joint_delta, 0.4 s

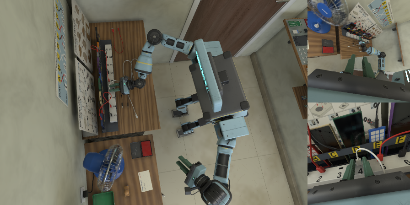R joints 126 34 -124 102 4 -67 -63, 692 -210 59, 95 -9 -28, -10 -100 0, 23. L joints 108 65 -15 99 121 -99 -140, 430 345 430, 39 -75 -53, -35 -66 67, 22. Torso joints 356. Base. Camera 669 304 1436, -17 -25 -95, -97 22 11

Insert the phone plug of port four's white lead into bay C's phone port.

R506508500524506486494504 L500500500501500500500500 B500500500
